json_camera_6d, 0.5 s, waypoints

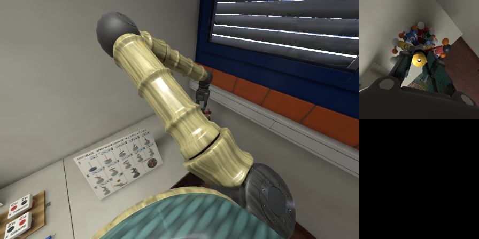R 150 -79 861, 0 73 69, 89 31 -33, 31. Base. Head -42 43. Camera 837, 0 -73 -68
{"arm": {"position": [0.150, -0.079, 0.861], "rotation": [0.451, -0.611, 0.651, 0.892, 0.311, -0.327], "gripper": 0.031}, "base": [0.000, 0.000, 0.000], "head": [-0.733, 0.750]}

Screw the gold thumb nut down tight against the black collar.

{"arm": {"position": [0.150, -0.079, 0.861], "rotation": [0.450, -0.611, 0.651, 0.893, 0.310, -0.326], "gripper": 0.046}, "base": [0.001, 0.000, 0.000], "head": [-0.732, 0.750]}
